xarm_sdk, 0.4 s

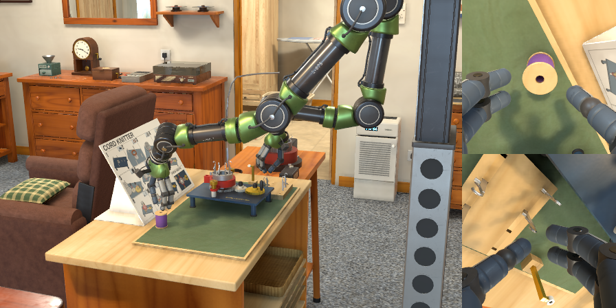R 466 -168 105, 27 10 -96, 64 72 26, 14, tips 0 -16 145, 12 15 146, -12 15 146. L 700 248 94, -3 2 -100, 82 -57 -3, 52, tips 0 35 146, 12 -34 147, -12 -34 147. Base. Camera -162 1936 795, 33 -90 -28, -94 -34 -1
right.set_servo_cartesian([466.1, -167.9, 104.7, 164.9, 7.5, 136.2])
right.set_gripper_position(94)
right.move_thumb(0.0, -16.1, 145.2)
right.move_index(11.5, 15.0, 146.3)
right.move_middle(-11.5, 14.8, 146.3)
left.set_servo_cartesian([700.0, 248.4, 94.1, -178.2, 0.0, 55.2])
left.set_gripper_position(348)
left.move_thumb(0.0, 34.7, 145.7)
left.move_index(11.5, -33.9, 146.8)
left.move_middle(-11.5, -34.0, 146.6)
base.move(0.0, 0.0, 0.0)

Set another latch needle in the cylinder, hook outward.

right.set_servo_cartesian([467.3, -166.9, 102.9, 165.0, 7.5, 136.2])
right.set_gripper_position(95)
right.move_thumb(0.0, -15.6, 145.1)
right.move_index(11.5, 14.6, 146.2)
right.move_middle(-11.5, 14.9, 146.3)
left.set_servo_cartesian([700.0, 248.5, 93.9, -178.2, 0.0, 55.2])
left.set_gripper_position(351)
left.move_thumb(0.0, 35.0, 145.7)
left.move_middle(-11.5, -34.2, 146.5)
